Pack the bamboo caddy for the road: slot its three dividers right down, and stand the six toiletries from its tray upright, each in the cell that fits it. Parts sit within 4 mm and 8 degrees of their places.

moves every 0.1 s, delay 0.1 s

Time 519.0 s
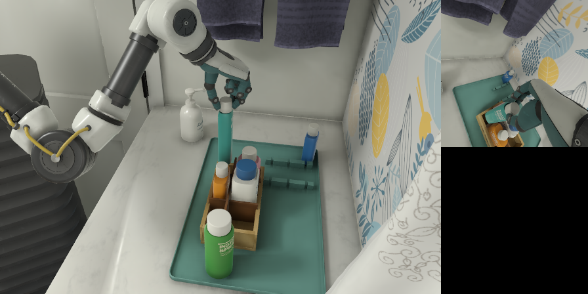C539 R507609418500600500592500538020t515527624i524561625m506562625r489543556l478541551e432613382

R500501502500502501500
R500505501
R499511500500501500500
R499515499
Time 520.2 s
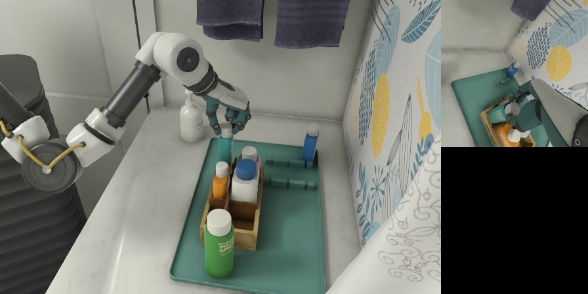C539 R508627418499600500593501536020t515527624i524561625m506562625r489543556l478541551e424621382

R499503501
hold
hold
hold
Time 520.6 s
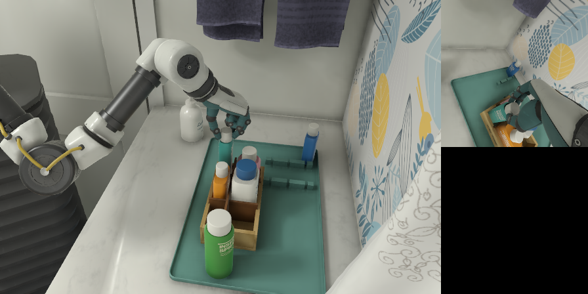C539 R508629418499600500593501536020t515527624i524561625m506562625r489543556l478541551e423622382

Rt500509498i499496499m500496498
Rt500503500i500499500m500499500
R499497501t500499500i500501500m500501500
R499496501t500497500i500503500m500503500
R499492501t500495500i500505500m500505500
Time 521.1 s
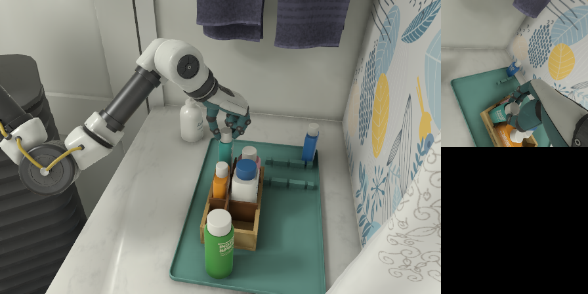C539 R508628418499600500593501536022t515526625i524563625m506564625r489543556l478541551e423622382

R500487502t500492500i500510500m500510500r500500503l501499504
R508479506t500496500m500508500r500499504l500499503
R519476511500499500500m500505500r501498507l501498506
R534482517500498499500m500501500r500499504l500499503
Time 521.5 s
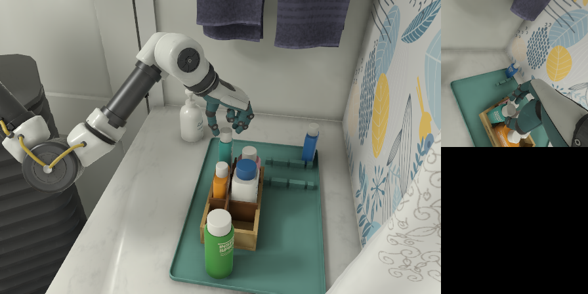C539 R509625419499600500593501535037t515520625i524571625m506572625r490542558l478541553e426620384

R545492523500497499500t500501500r500500504
R550500526500496499500r500500502l500500502
R551501527499496500500r500500502
R550502525499497499500r500500502
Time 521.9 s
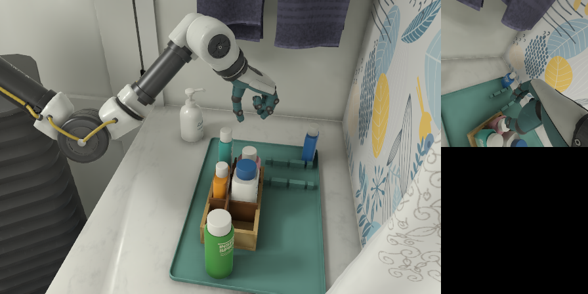C539 R527621428499600500592501540037t515521624i524573625m506573625r490541564l478539557e440612407

R548502524500497499500r500500502l501500502
R541503520500498498500
R534503517500498498500r500499501
R529505514
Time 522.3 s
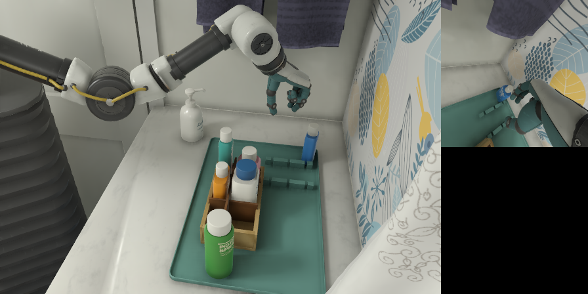C539 R545622437499600500590501543037t515521624i524573625m506573625r490541566l479539559e449596420

R522506511500499499500
R513507507
R505505504
R500501501500500499500
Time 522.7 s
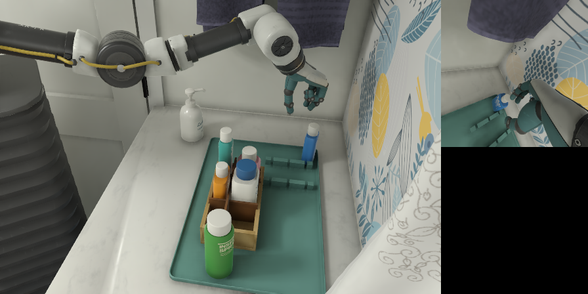C539 R553625440499600500590501544037t515521624i524573625m506573625r490540566l479539559e453585424

hold
hold
hold
hold
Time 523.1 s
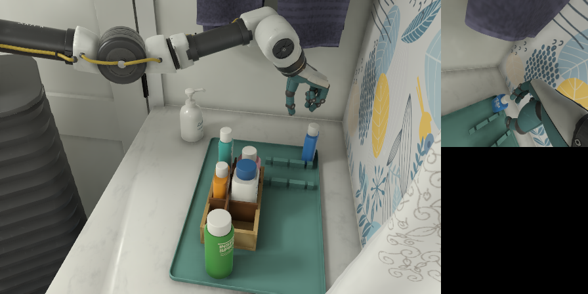C539 R553626441500600500590500544037t515521624i524573625m506573625r490540566l479539559e453584425

hold
R497498500
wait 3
R497498499
R497498497 B500500502
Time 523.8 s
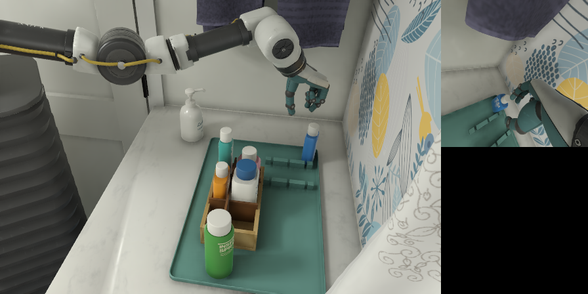C539 R553626440500600500590500544037t515521624i524573625m506573625r490540566l479539559e453585424

R497498494500501500500 B500500504
R497498491 B500500506
R497498488500502500500 B500500508
R497498485500502499500 B500500510
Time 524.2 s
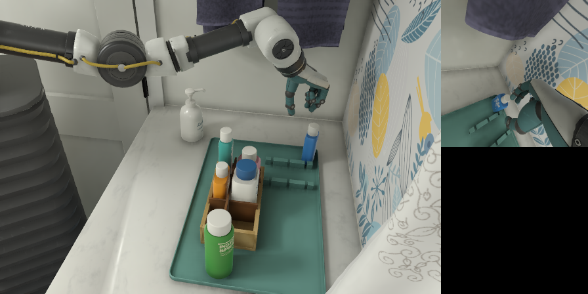C539 R553626440500600500589500545037t515521624i524573625m506573625r490540566l479539559e453586424

R497497482500503499500 B500500513
R496498479500503500500 B500500514
R496498477500503500500 B500500516
R496499474500504500500 B500501517
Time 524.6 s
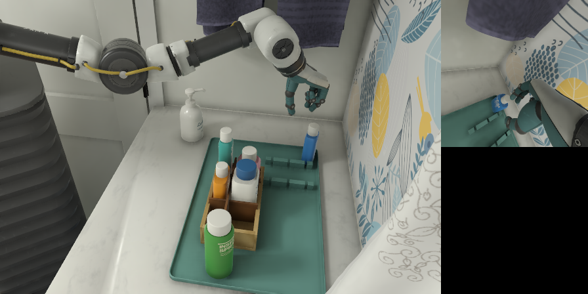C539 R553626440500600500589500545037t515521624i524573625m506573625r490540566l479539559e454590423

R496498472500504500500 B500501519
R496498470500505500500 B500500520
R496497468500505500500 B500500522
R496499465499505500500 B500500522
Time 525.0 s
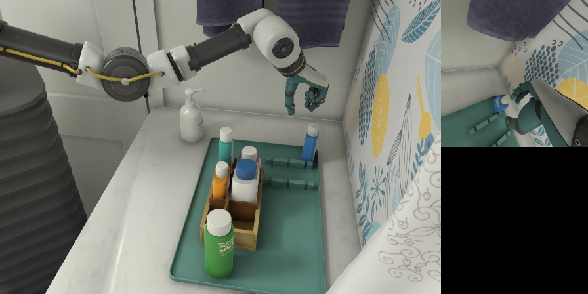C539 R553626441500600500590500544037t515521624i524573625m506573625r490540566l479539559e454594422

R496498465500505500500 B500500523
R495498464500505500500 B500500524
R495498462500505500500 B500501525
R495498462500505500500 B499501525
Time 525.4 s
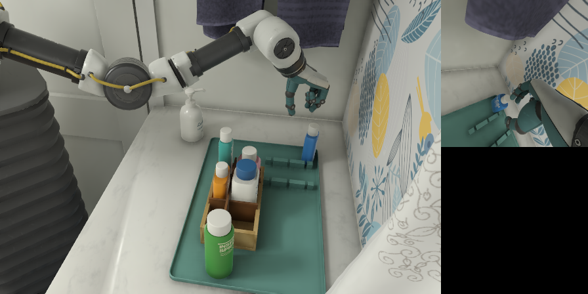C539 R553626440500600500590500545037t515521624i524573625m506573625r490540566l479539559e455598419

R495497463500505500500 B499500525
R495497462500506500500 B500500525
R496498462500506500500 B500500525
R496499463500505500500 B500500524
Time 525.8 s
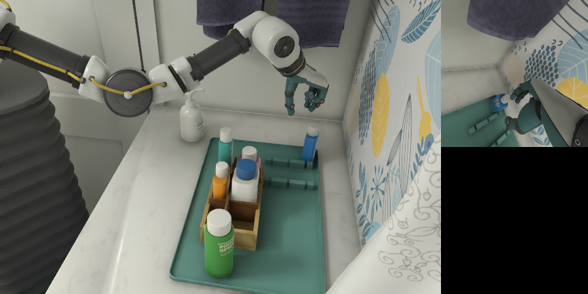C539 R553625440500600500590500544037t515521624i524573625m506573625r490540566l479539559e456600416

R496498464500505500500 B500500524
R495497464500505500500 B500501524
R495498467500505500500 B500501523
R495497468500505500500 B500500521
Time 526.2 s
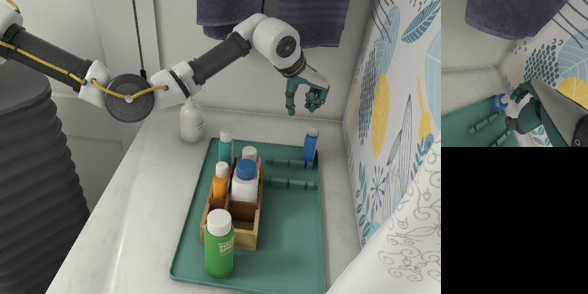C539 R553626441500600500589500545037t515521624i524573625m506573625r490540566l479539559e457601410

R496498469500504500500 B500500520
R497498471500504500500 B500500518
R497498473500504500500 B500500517
R497497477500504500500 B500500516
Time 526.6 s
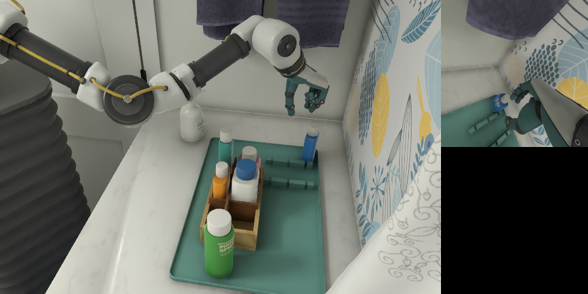C539 R553626440500600500590500544037t515521624i524573625m506573625r490540566l479539559e458600404

R497498479500503500500 B500500514
R497498483500502500500 B500500512
R497498484500502500500 B500500510
R497498488 B500501508
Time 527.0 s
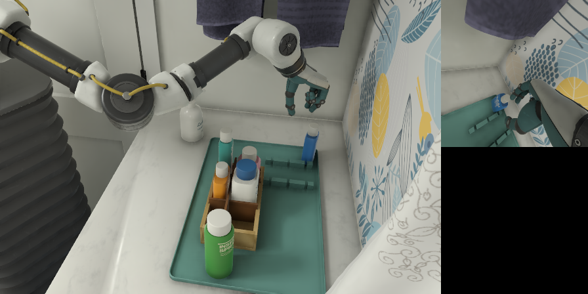C539 R553626440500600500590500544037t515521624i524573625m506573625r490540566l479539559e459597400

R497498491500501500500 B500500506
R498498495 B500500504
R499498497
hold
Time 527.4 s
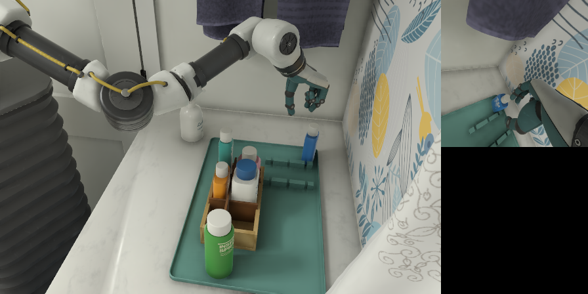C539 R553626440500600500589500545037t515521624i524573625m506573625r490540566l479539559e459596399

R498498500
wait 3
R501501501
R505504503
R511511507500499500500
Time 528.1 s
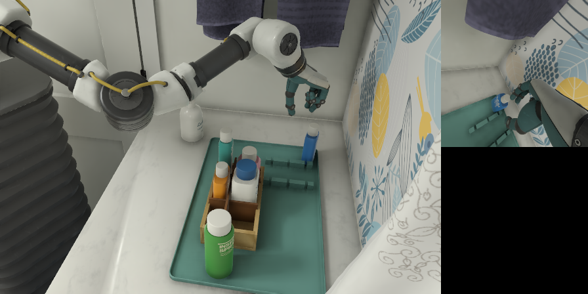C539 R554626440500600500589500545037t515521624i524573625m506573625r490540566l479539559e460597401

R517516510
R520520513
R520519513500499499500
R514514510
